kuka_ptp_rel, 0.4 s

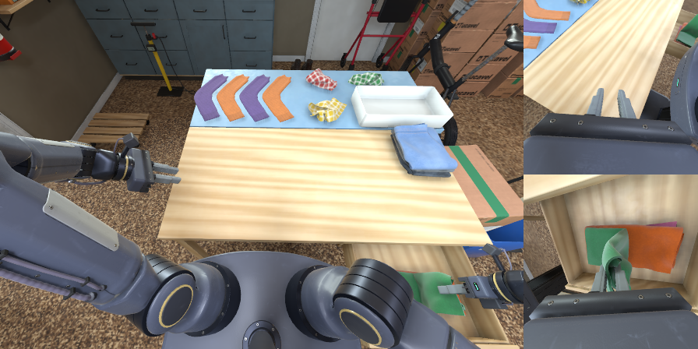R joints -46 -68 -90 101 -68 86 -34, 101 -537 834, 0 35 -94, 0 -94 -35, 13. L joints -21 12 -63 119 43 64 -133, 362 270 1010, 30 -64 -71, -91 -42 0, 25. Torso joints 528. Base. Camera 40 1 1528, 54 2 -84, 3 -100 0

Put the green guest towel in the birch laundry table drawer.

R: PTP_REL {A1 -4.06, A2 -1.01, A3 -5.49, A4 -6.60, A5 -2.02, A6 -3.14, A7 -3.75}
R: GRIP(7.3)
L: PTP_REL {A1 -0.24, A2 -0.25, A3 -0.09, A4 -0.06, A5 -0.25, A6 0.00, A7 0.34}
SET_torso({t1 -1.1})
